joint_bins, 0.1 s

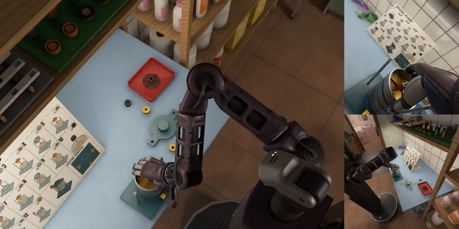R joints 112 3 -124 131 46 -73 130, 385 67 138, 8 1 -100, 97 22 8, 81, tips 13 -2 105, 18 95 100, 3 94 103, -10 91 102, -24 90 84. Torso joints 681. Base. Camera 160 277 1305, 24 -33 -91, -81 -59 1

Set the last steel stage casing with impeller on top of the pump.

127 128 127 128 127 128 128 217 128 128 128 128 128 128 128 128 128 128 128 128 128 128 128 128 128 128 128
